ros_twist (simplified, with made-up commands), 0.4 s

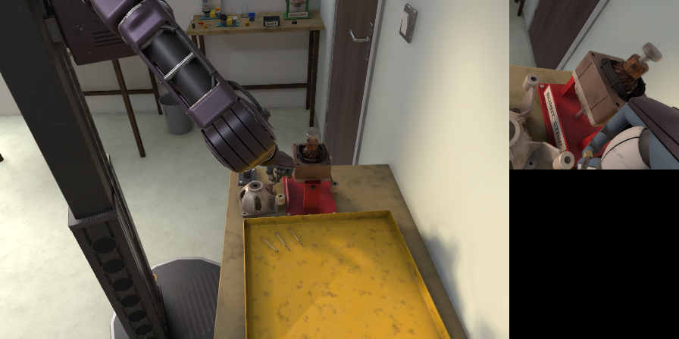R 346 -156 146, -6 1 -100, 96 28 -6, 0, tips 13 33 104, 14 45 105, 5 38 52, -8 36 47, -18 35 42. Base. Camera 53 -822 767, 26 74 -62, 93 -36 -4

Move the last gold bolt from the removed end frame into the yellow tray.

twist: {linear: {x: 0.075, y: -0.182, z: -0.059}, angular: {x: -0.68, y: -0.26, z: -0.18}}
gripper: {position: 0.000}
thumb: {thumb_x: 0.000, thumb_y: 0.000, thumb_z: 0.000}
index: {index_x: 0.000, index_y: 0.000, index_z: 0.000}
middle: {middle_x: 0.000, middle_y: 0.000, middle_z: 0.000}
ring: {ring_x: 0.000, ring_y: 0.000, ring_z: 0.000}
little: {little_x: 0.000, little_y: 0.000, little_z: 0.000}
cmd_vel: {linear: {x: 0.000, y: 0.000}, angular: {z: 0.000}}
